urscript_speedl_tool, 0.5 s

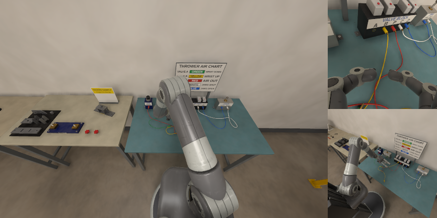R 128 794 634, 58 68 45, 78 -32 -54, 21, tips 0 -23 158, 30 125 157, 0 21 160, -30 125 157. Base. Head 6 49. Camera 915, 0 75 66, 100 0 0

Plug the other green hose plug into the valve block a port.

speedl(in_tool([-0.113, -0.062, -0.107, -0.30, -0.18, 0.59]), a=5)
rq_move(220)
set_thumb([0.000, 0.000, 0.000])
set_index([0.000, 0.000, 0.000])
set_middle([0.000, 0.000, 0.000])
set_ring([0.000, 0.000, 0.000])
set_base([0.000, 0.000, 0.000])
set_head([0.00, 0.00])
